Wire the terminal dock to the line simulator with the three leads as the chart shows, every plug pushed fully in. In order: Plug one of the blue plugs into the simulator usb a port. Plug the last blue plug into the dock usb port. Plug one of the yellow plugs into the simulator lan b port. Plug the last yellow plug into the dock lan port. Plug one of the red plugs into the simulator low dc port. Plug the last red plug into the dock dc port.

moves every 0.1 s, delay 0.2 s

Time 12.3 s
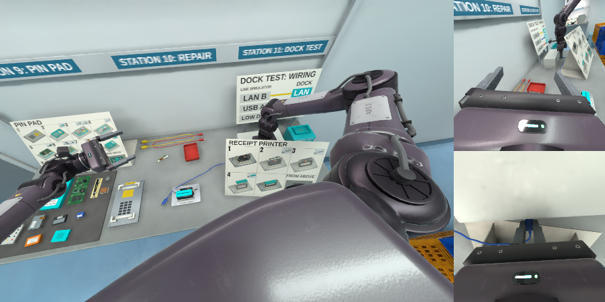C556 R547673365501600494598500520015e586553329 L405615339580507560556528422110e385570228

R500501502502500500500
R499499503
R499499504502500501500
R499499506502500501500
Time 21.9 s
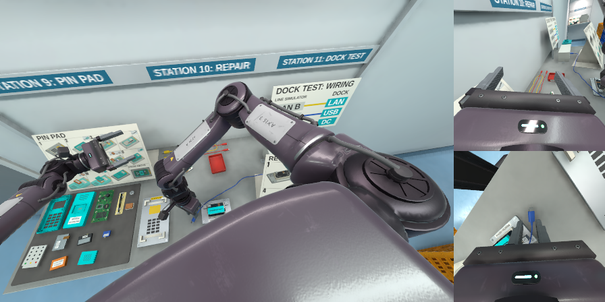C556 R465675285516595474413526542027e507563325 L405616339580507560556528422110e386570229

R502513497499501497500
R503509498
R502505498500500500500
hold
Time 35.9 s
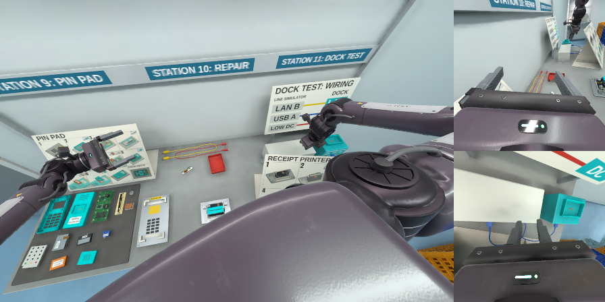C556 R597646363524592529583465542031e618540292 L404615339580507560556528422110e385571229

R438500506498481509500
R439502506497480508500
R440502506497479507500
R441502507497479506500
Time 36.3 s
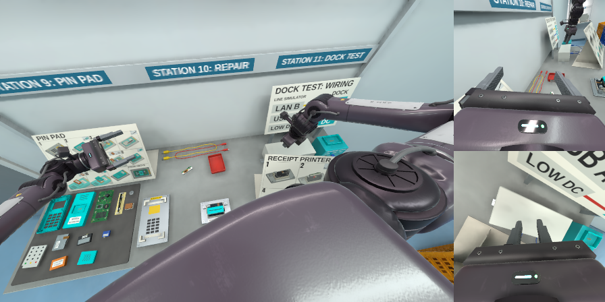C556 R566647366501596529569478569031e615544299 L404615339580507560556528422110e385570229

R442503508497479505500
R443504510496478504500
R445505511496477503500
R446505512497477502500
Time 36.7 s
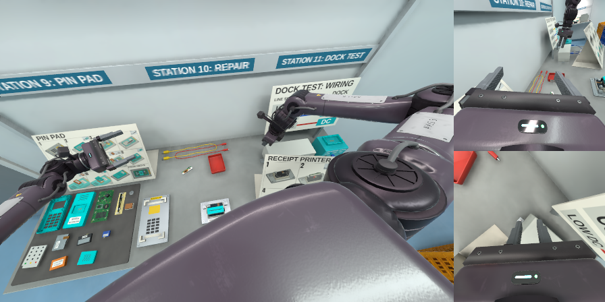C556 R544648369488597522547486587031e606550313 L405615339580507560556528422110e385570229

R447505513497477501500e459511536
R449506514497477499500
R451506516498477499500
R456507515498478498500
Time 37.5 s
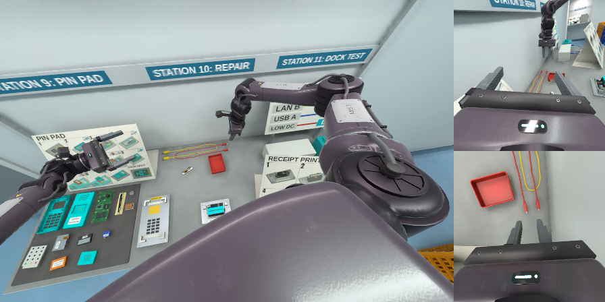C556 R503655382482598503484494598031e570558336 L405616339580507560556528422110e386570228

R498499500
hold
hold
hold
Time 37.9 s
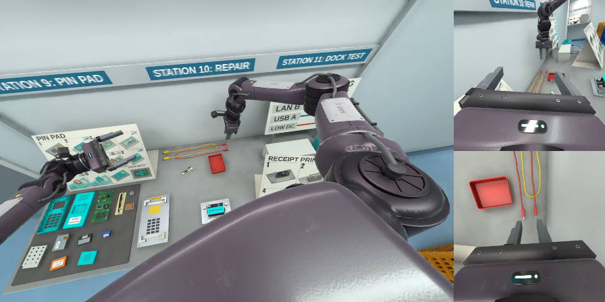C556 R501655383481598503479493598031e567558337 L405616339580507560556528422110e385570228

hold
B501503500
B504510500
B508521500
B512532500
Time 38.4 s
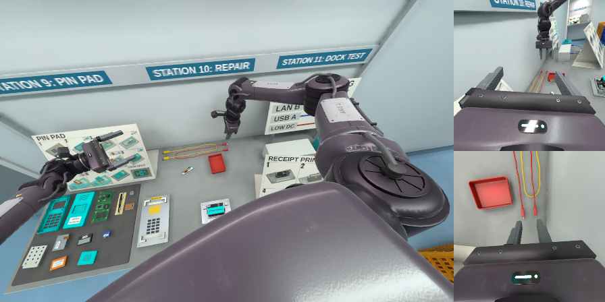C556 R500655383481598503480493598031e565558336 L405615339580507560556528422110e384570228

B516541500
B519549501
B521554501
B522558500
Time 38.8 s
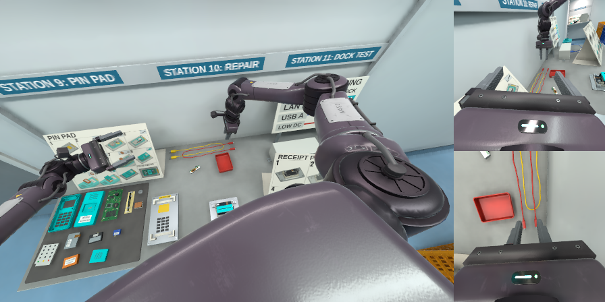C556 R500655383481598503479493598031e562558336 L404616339580507560556528422110e381571228

B522559500
B522558500
B521555500
B519551500
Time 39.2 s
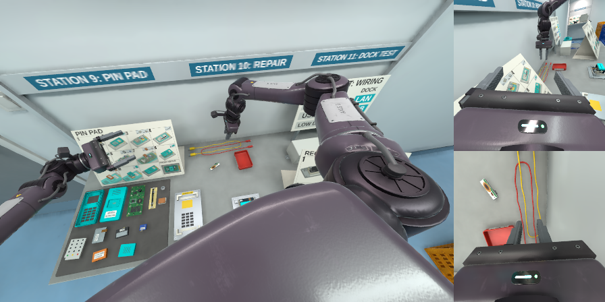C556 R501655383481598503480493598031e564558336 L405616339580507560556528422110e382570228

B517544500
B514536500
B510526500
B506515500
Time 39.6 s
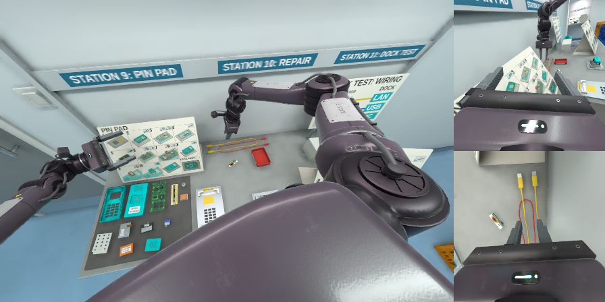C556 R501655383482598503479493598031e567558337 L405616339580507560556528422110e385570228

hold
hold
hold
hold
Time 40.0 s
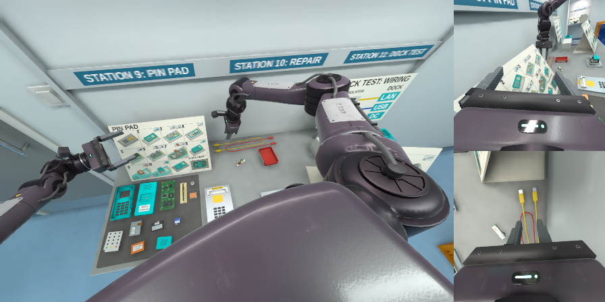C556 R502655383482598503480493598031e569558337 L406616339580507560556528422110e386570229

hold
hold
hold
hold
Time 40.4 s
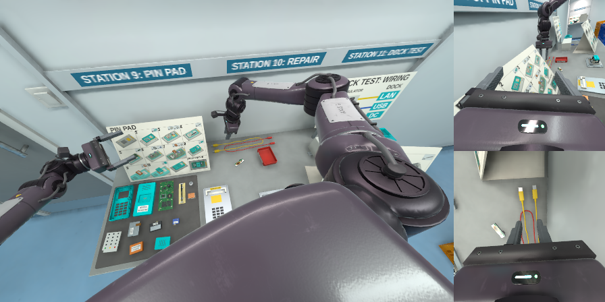C556 R501655383481598503480493598031e567558337 L405616339580507560556528422110e385570229

hold
R501500499 L502500499
R500505499e495507501 L501505499e502509505
R500514498e495516501 L500514498e502517504
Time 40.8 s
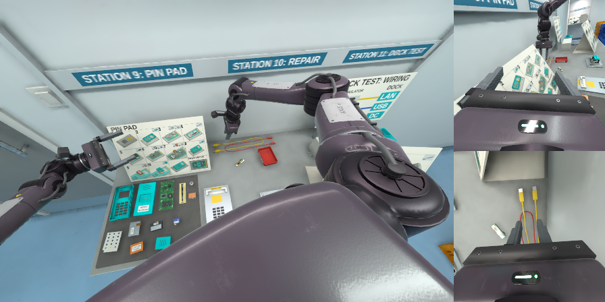C556 R501655383481598503480493598031e567558337 L405616339580507560556528422110e385570229

R500521498e495522501 L500521499e503523504
R500524499e494523501 L500523499e504525506
R501524499e495524501 L501523498e503525505
R501521499e496523501 L501521498e502524503
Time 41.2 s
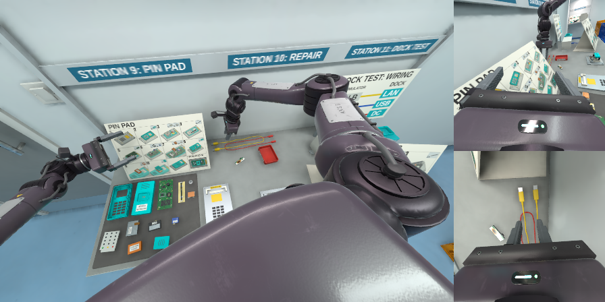C556 R501656383482598503480493598031e567560337 L405617339580507560556529422110e386572229

R501515499e497520501 L501515498e501521502
R500507498e497513501 L501507498e501514502
L500501499
hold
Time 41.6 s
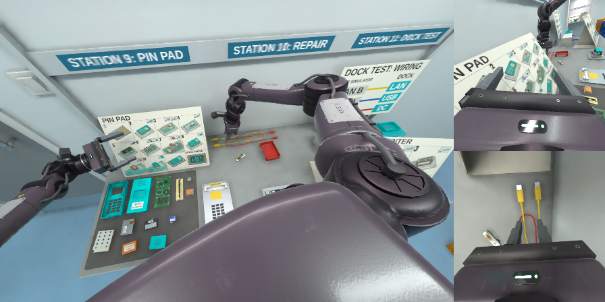C556 R501656383482598503480493598031e567559337 L405616339580507560556528422110e385571228

hold
hold
R500506504500500498500
R498512509501500495500
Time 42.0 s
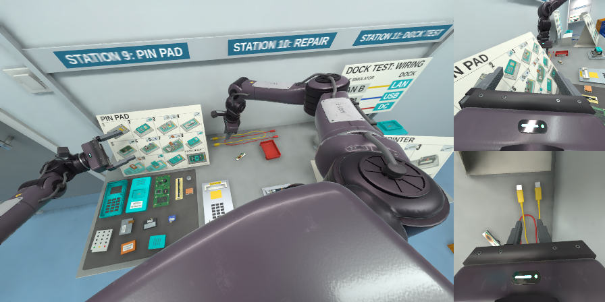C556 R501655383481598503480493598031e567558337 L405616339580507560556528422110e385570229

R494517511502501493500
R489519511502501493500
R484516506501501494500
R481511500501501496500
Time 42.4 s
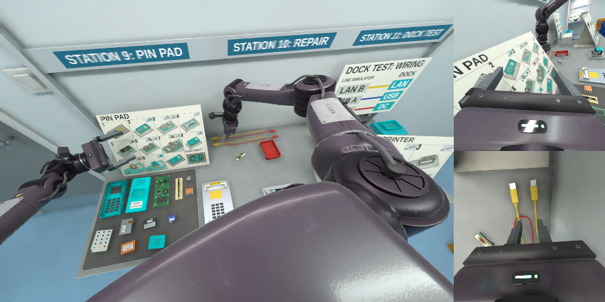C556 R499661387489599505480493598031e554562338 L405616339580507560556528422110e385570229

R482507496501500497500
R484505496
R486504496
R488503496
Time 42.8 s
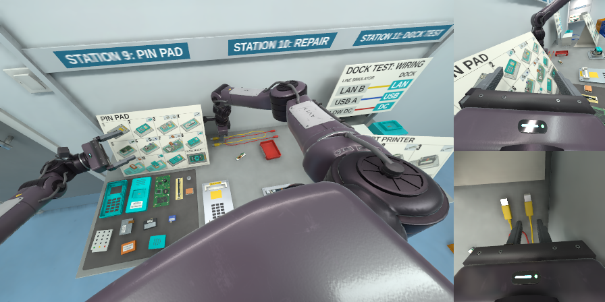C556 R491666388495600505480494598031e542564337 L405616339580507560556528422110e385570229

R491502496
R494502496
R498501497
hold
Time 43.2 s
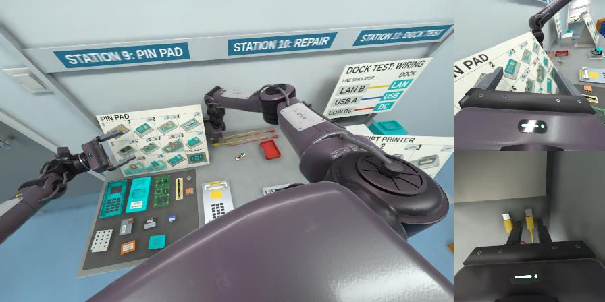C556 R486668387495600506480494598031e538566337 L405616339580507560556528422110e386570229

hold
R499501498500500500470
hold
hold
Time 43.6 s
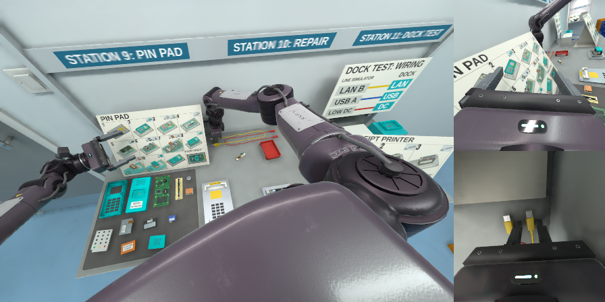C556 R485668387496600506480494598031e536566337 L405616339580507560556528422110e385570229

hold
L501499499
hold
hold
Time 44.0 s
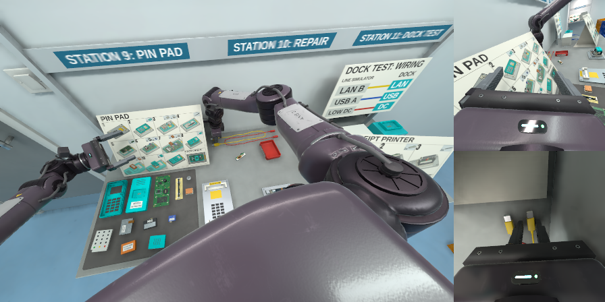C556 R485668387496600506480494598015e536566337 L405616339580507560556528422110e385570229

hold
hold
hold
R513497500501500502500
R526492501501500503500
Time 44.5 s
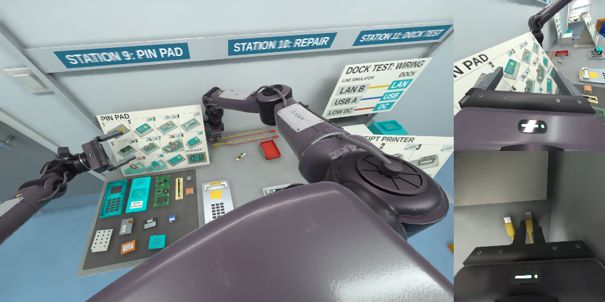C556 R485668387496600505480494598014e536566337 L405616339580507560556528422110e385570229

R539482502500501504500
R545471501499501505500
R545462499499502505500
R541457496500503505500
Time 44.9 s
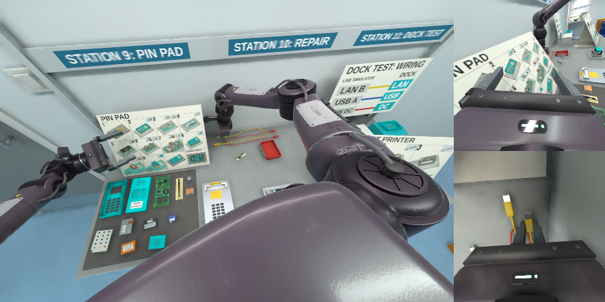C556 R499661388490599506481492598014e558561338 L405616339580507560556528422110e385570228

R538454495500504504500
R537452495500504504500
R538453495500505503500
R540455495499506503500
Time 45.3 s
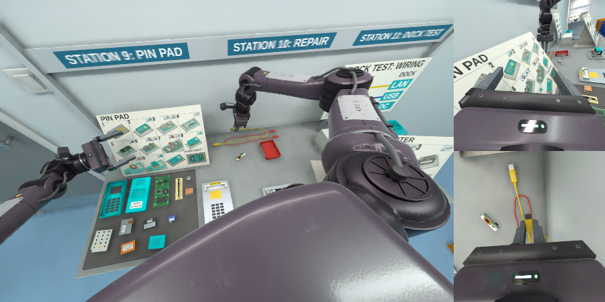C556 R519639386483598508488490599014e581552333 L405616339580507560556528422110e385570229

R543459495499508502500
R547464495499510501500
R552471494499512499500
R555479493499514498500
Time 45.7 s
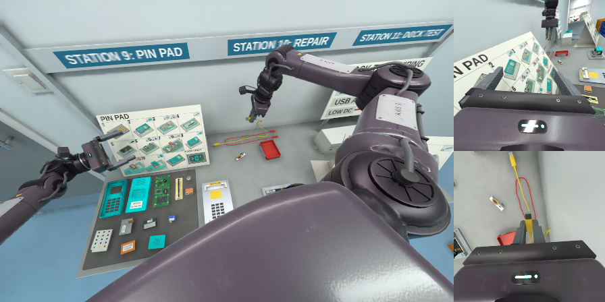C556 R535623385481598509500490600014e596547323 L405616339580507560556528422110e385570229

R556488492498516497500
R556494490497518496500
R554501487496520496500
R552507484496522495500
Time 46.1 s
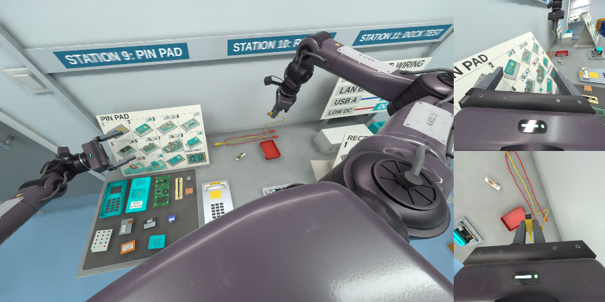C556 R560617382487599510523493597014e607546312 L405616339580507560556528422110e385571229

R549511481496523495500
R547513479495523496500
R546516479495523496500
R545518479495523496500
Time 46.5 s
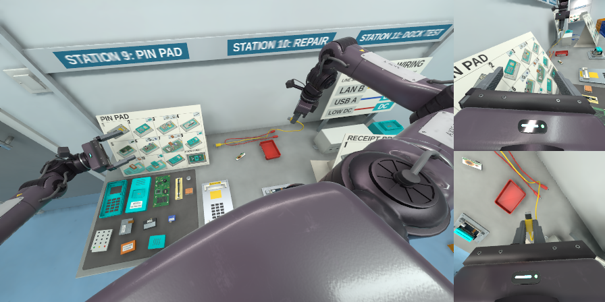C556 R582622375496600506555497584014e613545303 L405616339580507560556528422110e385571229

R544519479495523497500
R545519479496522498500
R547520480496521498500
R548520482497520499500
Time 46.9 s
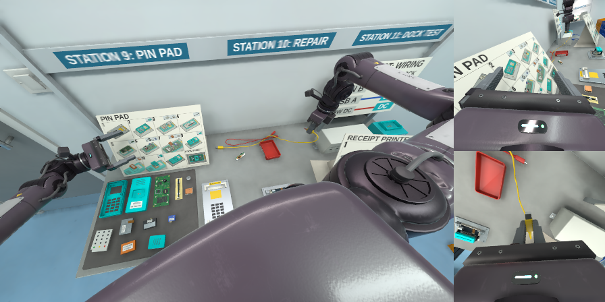C556 R603631367502600499580499560014e616545297 L404616339580507560556528422110e385571229

R550520483498519499500
R551518484499517499500
R550515487500514500500
R547512489501512500500
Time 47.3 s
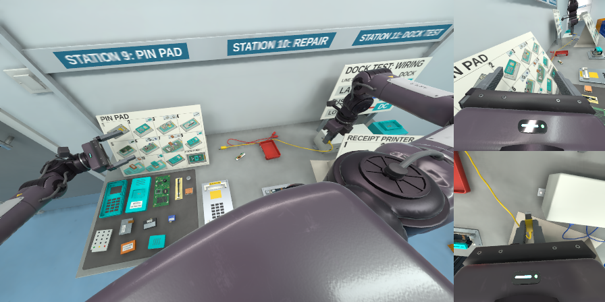C556 R625640360502600494594500534014e617544295 L404616339580507560556528422110e385571229

R541508492502509500500
R534505494503506500500
R525503495502503500500
R517501496502502500500
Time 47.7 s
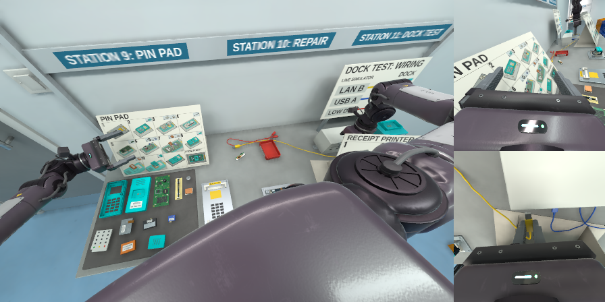C556 R643645357500600496598501520014e616544297 L404616339580507560556528422110e385571229

R508500498
R503499498
hold
hold
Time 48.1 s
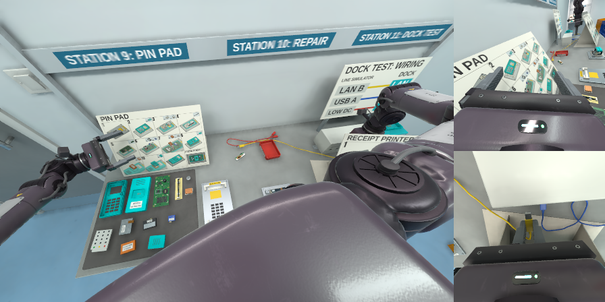C556 R648645356500600498598500518014e616544297 L404616339580507560556528422110e385571229

R498509499
R498519500500501499500
R498524501
R498523501
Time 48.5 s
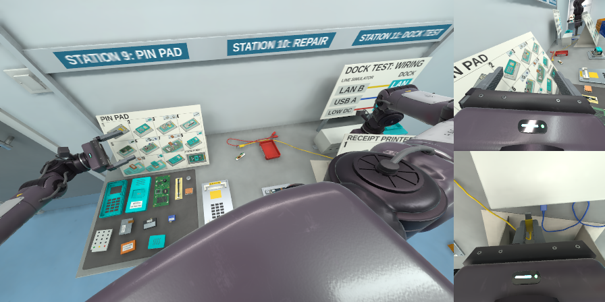C556 R648650356500600498598500518014e615545299 L404616339580507560556528422110e385571230

R498518501
R499512501
R499505502501500500500
R499501503
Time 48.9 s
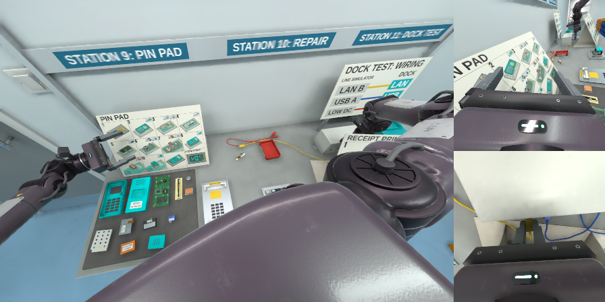C556 R647659357501600498598500517014e612548304 L404616339580507560556528422110e385571229

R499499503502500500500
R499499503
R498499505503500501500
R498499507503500501500
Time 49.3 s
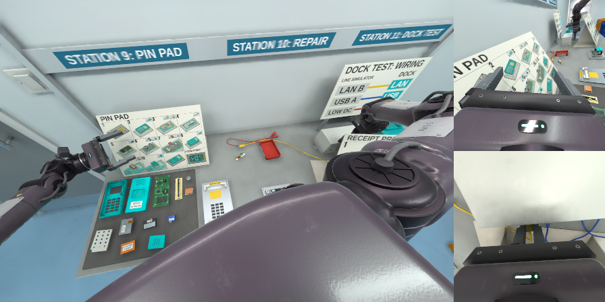C556 R647659359501600500598499517014e612548304 L404616339580507560556528422110e385571229

R498499508
R498499511502500500500
R497499511
R497499513503500500500
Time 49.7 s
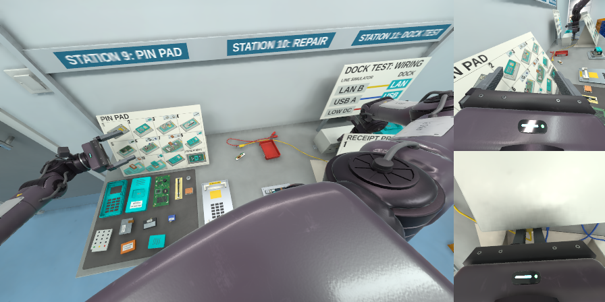C556 R647659362500600501598500517014e611549307 L404616340580507560556529422110e385571230

R497500514
hold
R499499503
R500499498502500500500
